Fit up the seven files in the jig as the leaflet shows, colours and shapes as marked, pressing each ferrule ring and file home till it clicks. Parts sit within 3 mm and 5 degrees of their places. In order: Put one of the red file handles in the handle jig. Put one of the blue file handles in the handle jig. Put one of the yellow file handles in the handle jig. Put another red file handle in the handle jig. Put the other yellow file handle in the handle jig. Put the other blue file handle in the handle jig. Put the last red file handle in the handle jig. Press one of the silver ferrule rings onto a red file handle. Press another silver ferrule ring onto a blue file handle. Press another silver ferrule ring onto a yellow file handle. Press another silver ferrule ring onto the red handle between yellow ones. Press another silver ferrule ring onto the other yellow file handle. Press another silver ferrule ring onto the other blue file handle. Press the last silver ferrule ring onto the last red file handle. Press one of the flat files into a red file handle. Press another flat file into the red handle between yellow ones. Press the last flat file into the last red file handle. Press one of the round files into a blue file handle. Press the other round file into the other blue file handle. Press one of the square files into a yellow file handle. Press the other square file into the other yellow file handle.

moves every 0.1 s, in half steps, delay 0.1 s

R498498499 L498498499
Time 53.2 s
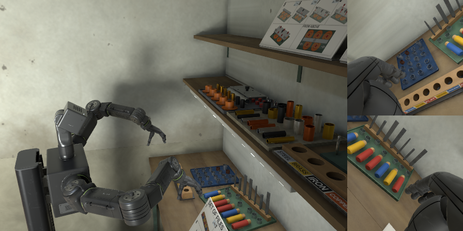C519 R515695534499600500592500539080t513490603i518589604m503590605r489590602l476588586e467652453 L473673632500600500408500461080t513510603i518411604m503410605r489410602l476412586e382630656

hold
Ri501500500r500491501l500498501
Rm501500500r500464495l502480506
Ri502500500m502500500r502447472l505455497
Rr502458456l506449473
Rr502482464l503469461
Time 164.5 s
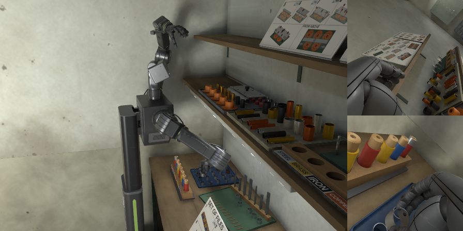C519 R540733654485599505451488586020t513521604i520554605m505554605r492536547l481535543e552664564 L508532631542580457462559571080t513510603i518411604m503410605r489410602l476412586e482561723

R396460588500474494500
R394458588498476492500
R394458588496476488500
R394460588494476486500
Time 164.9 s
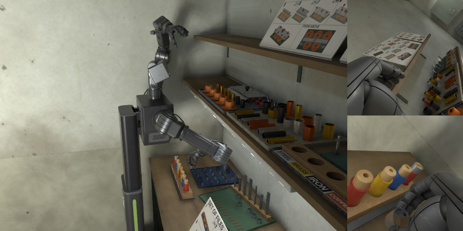C519 R523727668488599502438491578020t513521604i520554605m505554605r492536547l481535543e556665579 L508532631542580457462559571080t513510603i518411604m503410605r489410602l476412586e482561723

R398464584494476486500e506494636
R408474576494480488500
R422486562496482490500
R448494540
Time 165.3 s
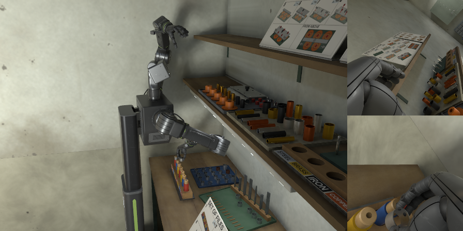C519 R507722682496600497428499569020t513521604i520554605m505554605r492536547l481535543e558665601 L508532632542580457462559571080t513510603i518411604m503410605r489410602l476412586e482561723

R472498518500494496500
hold
hold
hold
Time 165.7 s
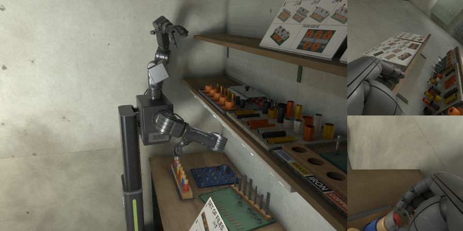C519 R502721686498600497425501566020t513521604i520554605m505554605r492536547l481535543e556665610 L508532632542580457462559571080t513510603i518411604m503410605r489410602l476412586e482561723

hold
hold
hold
hold
hold
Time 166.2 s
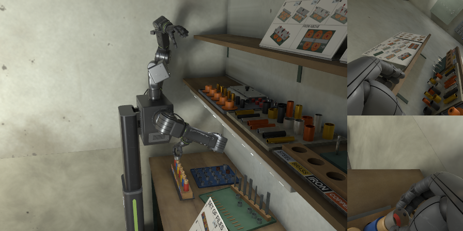C519 R502721686498600497425501566020t513521604i520554605m505554605r492536547l481535543e556665609 L508532632542580457462559571080t513510603i518411604m503410605r489410602l476412586e482561723

R500506496504500502500
R500512494508500502500
R498522494
R498530496
R498532498
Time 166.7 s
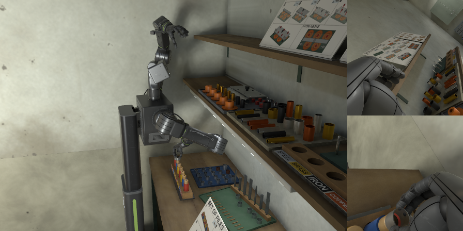C519 R503723686497600500425498566020t513521604i520554605m505554605r492536547l481535543e556667607 L508532632542580457462559571080t513510603i518411604m503410605r489410602l476412586e482561723

R498530500
R498520500
hold
hold
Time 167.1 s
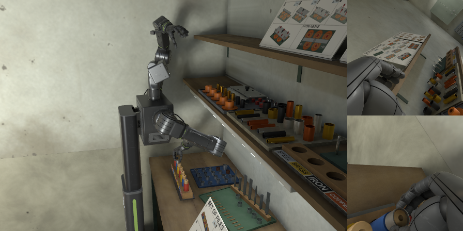C519 R502728686497600500425498566020t512521604i520554605m505554605r492536547l481535543e554669607 L508532632542580457462559571080t513510603i518411604m503410605r489410602l476412586e482561723

hold
R498504498t502519494i499491497m499490496r500499501l501499501
R498506498t504534486i498483494m499483492
Rt506542477i497478490m499478488
R498508498r499500499l500501500
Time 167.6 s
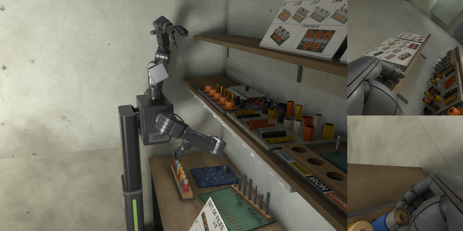C519 R502729686497600500425497566018t513522604i520553605m504553605r492535548l482534544e554670607 L508532632542580457462559571080t513510603i518411604m503410605r489410602l476412586e482561723

R498514498t506543476i497477490m499477488l500501499
R498520498t506542476i498476489r500501499
R500526498
R500528498
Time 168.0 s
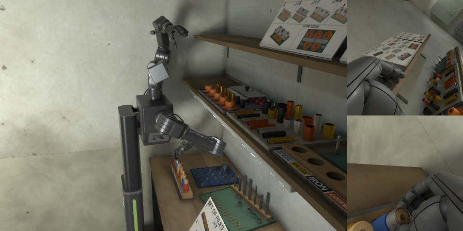C519 R502729686497600501425497566018t513522604i519553605m505553605r491536547l482535543e554670607 L508532631542580457462559571080t513510603i518411604m503410605r489410602l476412586e482561723

R500530496
R500530496
hold
hold
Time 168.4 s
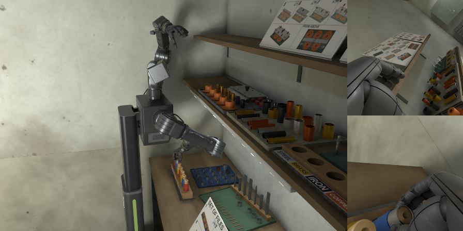C519 R502730686497600501425497566018t512522604i520553605m506553605r492536547l482535543e554671607 L508532631542580457462559571080t513510603i518411604m503410605r489410602l476412586e482561723

hold
R500510498t504534484i497483493m499482491
R500502498t501513497i499494499m500494498
R498500498t500499500i500501500m499500500
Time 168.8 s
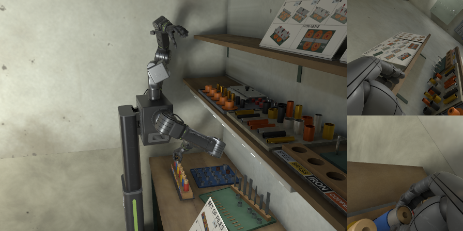C519 R502731686497600501425497566019t513522604i520553605m507553605r492536547l482535543e554671607 L508532631542580457462559571080t513510603i518411604m503410605r489410602l476412586e482561723

R498498498m498501500
R498498498t500499500i500501500m499502500
R498494498t500499500i500502500m500502500
R498478498t501496500i500506500m500506500r500499501l500499501
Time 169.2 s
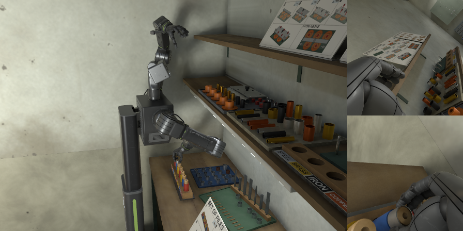C519 R502730686497600500425498566023t512519604i520555605m506555605r492536547l482535543e554671607 L508532632542580457462559571080t513510603i518411604m503410605r489410602l476412586e482561723

R504462494500502502500t501491500i499512500m500511500r500500503l500500502
R528460470504512506500t500491500i499511500m500511500r500498505l500499503
R554468442508522510500t500495500r500499503l501498503
R578482414512532516500i500502500r500498503l500498504e514482358
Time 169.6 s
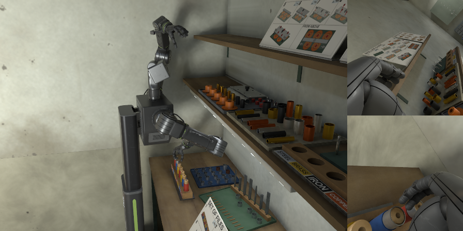C519 R505725684495600501427496569043t513511604i520567605m506566605r492535551l482534545e555668605 L508532632542579456462559571080t513510603i518411604m503410605r489410602l476412586e482561723

R592492400514538518500r500499503l500500503
R600500394514542520500
R602506392512542518500r500500502l500500501
R600510392510538516500l501499501
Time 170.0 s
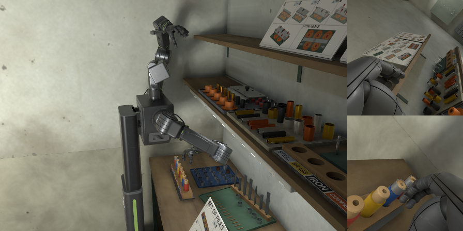C519 R520723668487598511445483582045t513510604i520568605m506568605r492533554l482533549e556666580 L508532631542580457462559571080t513510603i518411604m503410605r489410602l476412586e482561723

R600512394506532512500
R600514394502526508500
R600516396500520504500
R598518396498516500500
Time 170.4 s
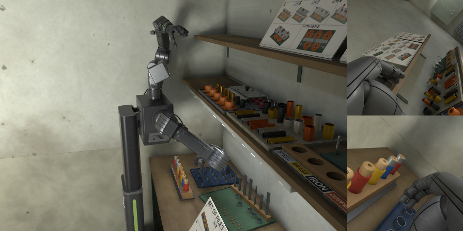C519 R536725651482597518462477589045t513510604i520568605m506568605r492533555l483532550e549662557 L508532631542580457462559571080t513510603i518411604m503410605r489410602l476412586e482561723

R596520396496512496500e468478444
R596520396492508494500e476476456
R596520398490504492500e484478470
R596522400488502490500e490484480
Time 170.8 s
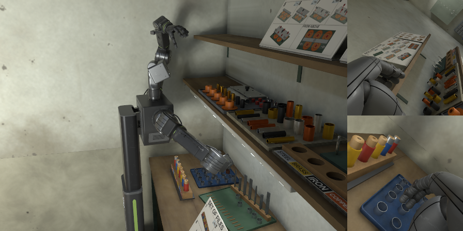C519 R553729633485597517468479592045t513510604i520568605m506568605r492533555l483532550e543658546 L508532631542580457462559571080t513510603i518411604m503410605r489410602l476412586e482561723

R594524400488500488500e494490488
R594526400486498488500e500494496
R594526400486498488500e504494502
R594528400484498488500
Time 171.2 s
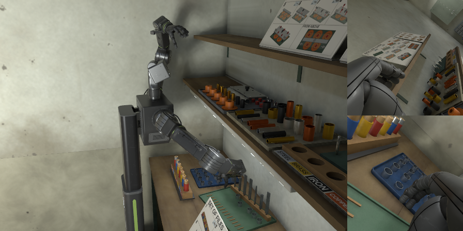C519 R569733616491599510467487593045t513510604i520568605m506568605r492533555l483532550e541656543 L508532631542580457462559571080t513510603i518411604m503410605r489410602l476412586e482561723

R590530404484498486500
R580532416486500488500
R564532432488502490500
R540524458
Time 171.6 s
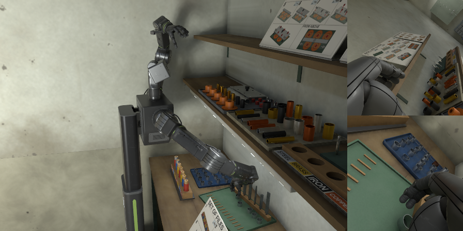C519 R584738600497600503466496594045t513510604i520568605m506568605r492533555l483532550e542657545 L508532631542580457462559571080t513510603i518411604m503410605r489410602l476412586e482561723

R518514480494502496500
hold
hold
R498498502
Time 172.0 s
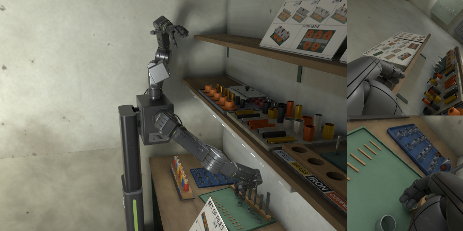C519 R588741596499600500467499594045t513510604i520568605m506568605r492533555l483532550e543658547 L508532631542580457462559571080t513510603i518411604m503410605r489410602l476412586e482561723

hold
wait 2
R498498504
hold
hold
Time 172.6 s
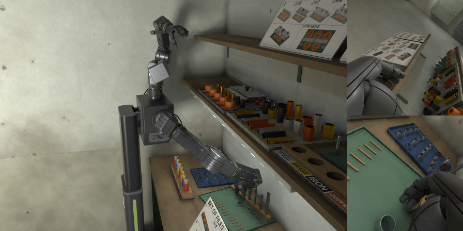C519 R588741596499600500467500594045t513510604i520568605m506568605r492533555l483532550e543658547 L508532631542580457462559571080t513510603i518411604m503410605r489410602l476412586e482561723

hold
R498518502500500498500t500503500i500497500m500497500
R498538502t500505500i500495500m500495500
R498548502t500505500i500495500m500495500
R500546502t500505500i500495500m500495500
